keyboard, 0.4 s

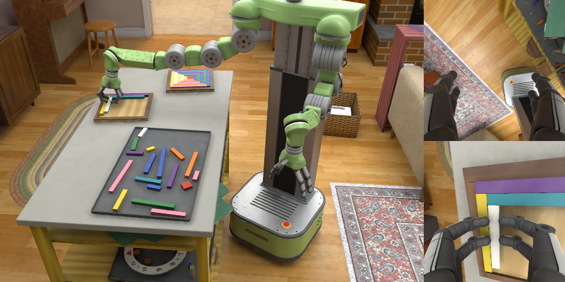R -538 1023 1847, -22 98 -1, 98 22 0, 13, tips 18 -14 130, 18 14 131, -18 15 130, -18 -14 131. L 275 1015 1187, 0 100 0, -69 1 73, 126, tips 18 74 147, 18 -74 147, -18 -74 147, -18 74 147. Base. Camera 1848, -1 57 82, 100 2 0

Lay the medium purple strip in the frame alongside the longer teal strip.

R> d5 r29 s8 z11 thumb 0 -4 0 index 0 5 0 middle 0 5 0 ring 0 -5 0
